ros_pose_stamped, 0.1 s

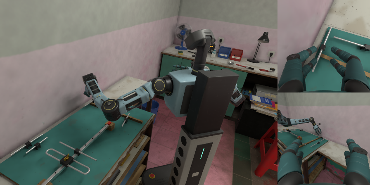R 386 -79 278, 19 98 -7, 98 -18 12, 112, tips 19 -66 131, 19 66 131, -19 66 131, -19 -66 131. L 450 537 112, 57 -16 -81, -39 -92 -9, 35, tips 19 25 131, 19 -26 131, -19 -26 131, -19 25 131. Base. Camera -793 677 804, 82 -32 -47, -32 -94 9
right_pose: {position: {x: 0.3856, y: -0.0790, z: 0.2783}, orientation: {x: -0.536, y: -0.498, z: -0.550, w: 0.402}}
right_gripper: {position: 0.1117}
right_thumb: {thumb_x: 0.0186, thumb_y: -0.0658, thumb_z: 0.1312}
right_index: {index_x: 0.0186, index_y: 0.0657, index_z: 0.1312}
right_middle: {middle_x: -0.0186, middle_y: 0.0657, middle_z: 0.1312}
right_ring: {ring_x: -0.0186, ring_y: -0.0657, ring_z: 0.1312}
left_pose: {position: {x: 0.4497, y: 0.5369, z: 0.1116}, orientation: {x: 0.929, y: -0.201, z: 0.312, w: 0.019}}
left_gripper: {position: 0.0347}
left_thumb: {thumb_x: 0.0186, thumb_y: 0.0254, thumb_z: 0.1311}
left_index: {index_x: 0.0186, index_y: -0.0255, index_z: 0.1314}
left_middle: {middle_x: -0.0186, middle_y: -0.0257, middle_z: 0.1314}
left_ring: {ring_x: -0.0186, ring_y: 0.0254, ring_z: 0.1311}
base: {forward: 0.0000, left: 0.0000, turn_left: 0.000}

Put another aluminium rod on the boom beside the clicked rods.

right_pose: {position: {x: 0.3853, y: -0.0791, z: 0.2784}, orientation: {x: -0.535, y: -0.499, z: -0.550, w: 0.403}}
left_pose: {position: {x: 0.4957, y: 0.5240, z: 0.1044}, orientation: {x: 0.916, y: -0.257, z: 0.308, w: 0.025}}
left_gripper: {position: 0.0346}
left_thumb: {thumb_x: 0.0186, thumb_y: 0.0250, thumb_z: 0.1311}
left_index: {index_x: 0.0186, index_y: -0.0253, index_z: 0.1314}
left_middle: {middle_x: -0.0186, middle_y: -0.0261, middle_z: 0.1313}
left_ring: {ring_x: -0.0186, ring_y: 0.0248, ring_z: 0.1311}
